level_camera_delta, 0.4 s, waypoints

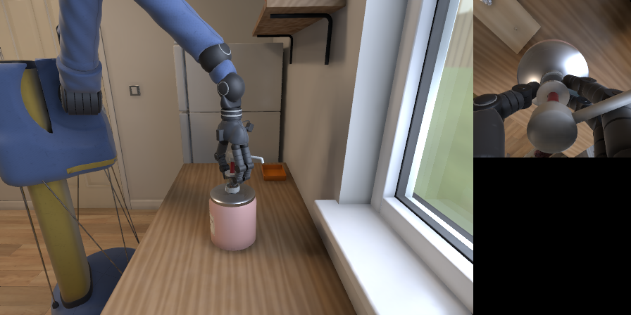R -18 326 732, -1 100 0, 63 0 -77, 31, tips 0 -28 176, 15 25 177, -15 25 177. Base. Camera 548, 0 34 94, 100 1 0

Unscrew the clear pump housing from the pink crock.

R500499498500502500501t500499500i500502500m500502500
